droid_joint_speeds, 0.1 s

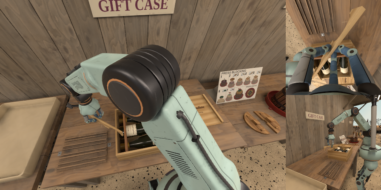R joints -45 34 86 -4 57 85, 394 391 1022, -1 -1 -100, 79 -62 0, 2, tips 0 -14 146, 5 4 145, -5 4 145. Torso joints 313. Base. Camera 46 196 1563, 65 -12 -75, -18 -98 0

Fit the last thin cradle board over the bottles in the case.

[0.33, -0.42, 0.57, 0.02, -0.14, 0.36, 0.83, 0.000, 0.000, 0.000, 0.000, 0.000, 0.000, 0.000, 0.000, 0.000, 0.000, 0.000, 0.000, 0.00]
